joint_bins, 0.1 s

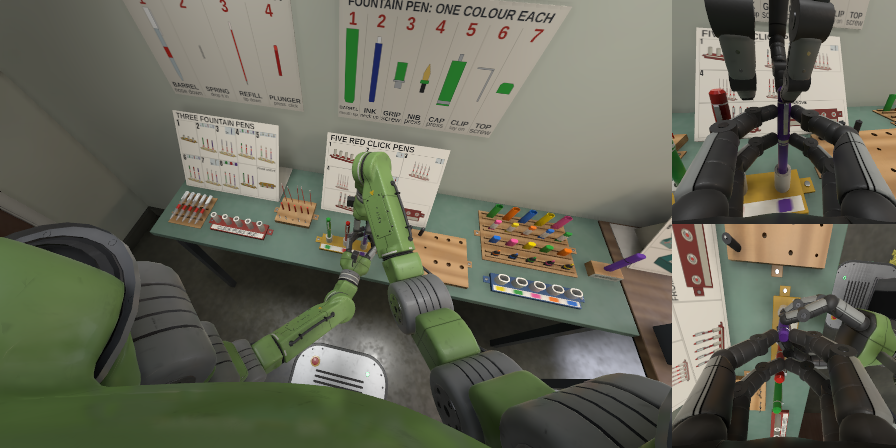R joints -27 13 36 57 129 136 -30, 522 24 150, 0 0 -100, -99 -10 0, 9, tips 18 -12 146, 18 13 146, -18 7 143, -18 -6 143. L joints -39 -9 -2 79 47 43 27, 519 6 102, 99 -15 -2, -15 -99 0, 11, tips 19 13 146, 18 -14 146, -18 -14 146, -18 13 145. Torso joints 807. Base. Camera 99 15 840, 51 11 -86, 22 -98 0

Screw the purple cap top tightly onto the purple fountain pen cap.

130 133 120 131 129 128 168 0 128 128 128 128 128 128 128 128 128 128 128 128 128 128 128 128 128 128 128 0 128 128 128 128 128 128 128 128 128 128 128 128 128 128 128 128
